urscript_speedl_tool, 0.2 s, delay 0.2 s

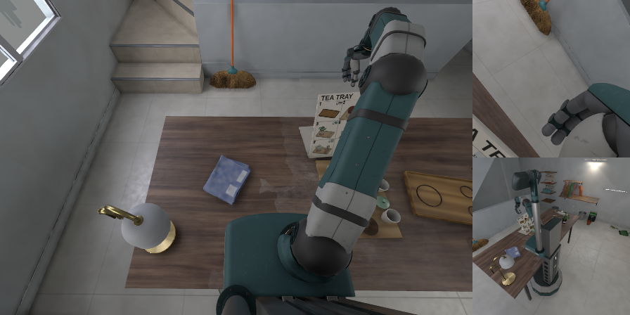R 453 542 667, 20 93 -32, -4 33 94, 36, tips 15 21 125, 21 72 126, 4 72 125. Base. Head 0 60. Camera 848, 0 87 50, 100 0 0

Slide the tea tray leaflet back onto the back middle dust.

speedl(in_tool([0.001, 0.000, -0.002, 0.02, 0.02, 0.04]), a=5)
rq_move(159)
set_thumb([0.000, 0.000, 0.000])
set_index([0.000, 0.000, 0.000])
set_middle([0.000, 0.000, 0.000])
set_base([0.000, 0.000, 0.00])
set_head([0.00, 0.00])
